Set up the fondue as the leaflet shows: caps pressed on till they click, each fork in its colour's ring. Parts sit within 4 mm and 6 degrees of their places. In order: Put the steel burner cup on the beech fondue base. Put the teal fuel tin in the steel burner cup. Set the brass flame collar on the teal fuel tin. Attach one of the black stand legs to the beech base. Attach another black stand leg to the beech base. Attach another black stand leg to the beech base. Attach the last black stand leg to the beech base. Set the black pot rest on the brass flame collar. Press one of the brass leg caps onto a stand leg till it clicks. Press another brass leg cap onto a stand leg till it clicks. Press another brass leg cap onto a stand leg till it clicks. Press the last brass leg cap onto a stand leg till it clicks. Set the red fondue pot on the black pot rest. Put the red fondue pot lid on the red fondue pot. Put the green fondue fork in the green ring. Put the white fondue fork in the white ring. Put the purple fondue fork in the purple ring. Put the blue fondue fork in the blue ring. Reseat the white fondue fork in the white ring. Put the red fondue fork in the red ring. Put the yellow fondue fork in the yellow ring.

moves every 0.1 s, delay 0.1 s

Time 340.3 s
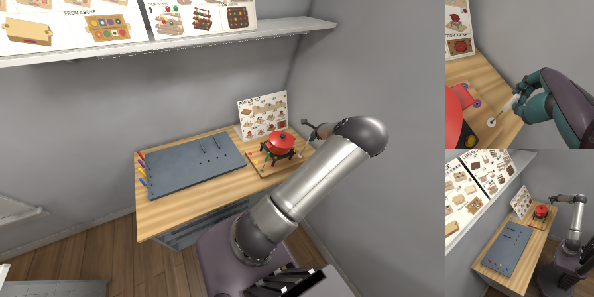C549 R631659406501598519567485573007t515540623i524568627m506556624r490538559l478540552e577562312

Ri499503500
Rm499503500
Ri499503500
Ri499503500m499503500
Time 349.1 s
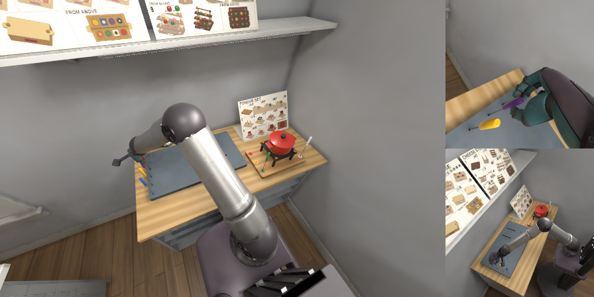C549 R390661366495600504422494562013t515532624i524561625m506559625r490540566l479539560e478556316

Rt500504500i500496500m500495500
Rt500504500i500496500m500495500
Rt500502500i500499500m500499500
Rt500506498i499498499m500499498r500500499l500500499
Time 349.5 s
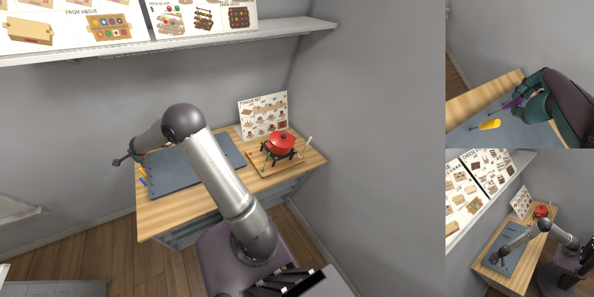C549 R390661366495600504422494562006t515535625i524558626m506554626r490540566l479539560e478556316

Rt501511496i499496498m500497497r500500497l500500497
Rt501511496i499495498l501500497
Rt501511497i499493498m500495498r500500497
Rt501509497r500500497l501501497
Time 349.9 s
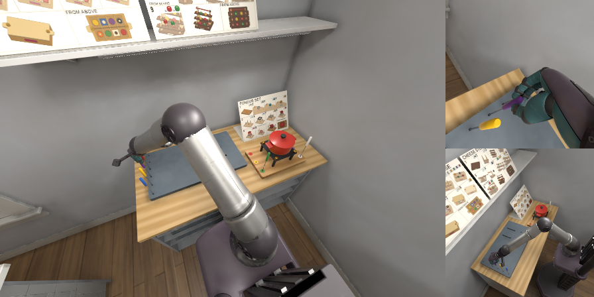C549 R390661366495600504422494562004t515537624i524559625m506553624r490540564l479539557e478556316

hold
Rt501509497m500498500r500500497
Rt501510497i498492497r500500497l500500498
hold
